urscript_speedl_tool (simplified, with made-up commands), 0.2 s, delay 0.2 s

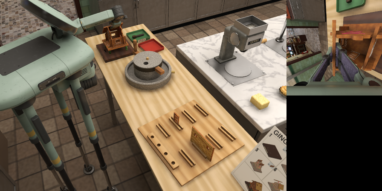R -261 842 1636, -28 71 65, 28 71 -65, 6. Base. Camera 1045, -3 69 72, 100 5 0

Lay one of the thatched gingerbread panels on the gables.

speedl(in_tool([0.000, 0.000, 0.000, 0.00, 0.00, 0.00]), a=5)
rq_move(184)
set_base([0.000, 0.000, 0.00])
